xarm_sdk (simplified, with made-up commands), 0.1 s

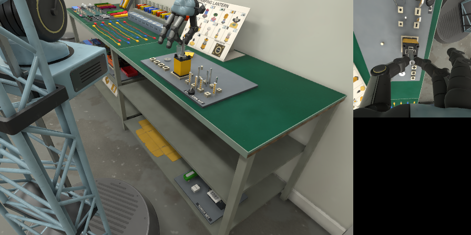R 599 -205 982, -6 5 -100, -83 55 8, 7, tips 0 -17 175, 30 95 176, 0 13 177, -30 98 176. Camera -335 -523 1288, 75 27 -60, 36 -93 2
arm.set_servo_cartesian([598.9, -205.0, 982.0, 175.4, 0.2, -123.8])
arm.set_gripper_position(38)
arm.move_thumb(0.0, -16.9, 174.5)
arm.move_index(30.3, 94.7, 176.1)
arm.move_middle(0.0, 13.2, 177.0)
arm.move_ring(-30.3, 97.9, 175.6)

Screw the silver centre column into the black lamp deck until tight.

arm.set_servo_cartesian([599.6, -203.4, 982.9, 175.4, 0.2, -131.3])
arm.set_gripper_position(0)
arm.move_thumb(0.0, 6.9, 162.4)
arm.move_index(30.3, 94.4, 176.2)
arm.move_middle(0.0, -23.8, 154.5)
arm.move_ring(-30.3, 97.8, 175.7)
